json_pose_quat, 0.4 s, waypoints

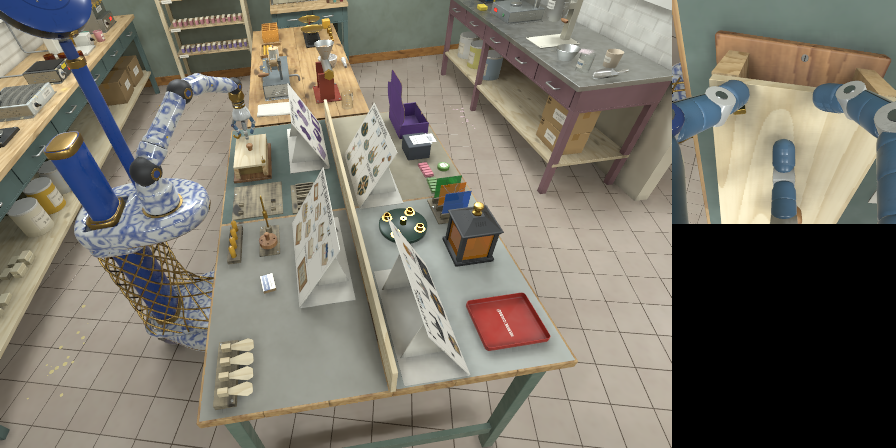R 386 495 103, 0 0 -100, 93 -38 0, 49, tips 0 -35 147, 27 16 147, -27 15 147. Base. Camera 652 -1268 1095, 6 72 -70, 99 -14 -6
{"arm": {"position": [0.386, 0.495, 0.103], "rotation": [0.001, 0.830, 0.558, 0.002], "gripper": 0.049, "thumb": [0.000, -0.035, 0.147], "index": [0.027, 0.016, 0.147], "middle": [-0.027, 0.015, 0.147]}, "base": [0.000, 0.000, 0.000]}

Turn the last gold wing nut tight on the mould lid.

{"arm": {"position": [0.369, 0.461, 0.103], "rotation": [0.002, 0.830, 0.558, 0.003], "gripper": 0.045, "thumb": [0.000, -0.030, 0.146], "index": [0.026, 0.016, 0.147], "middle": [-0.026, 0.016, 0.147]}}
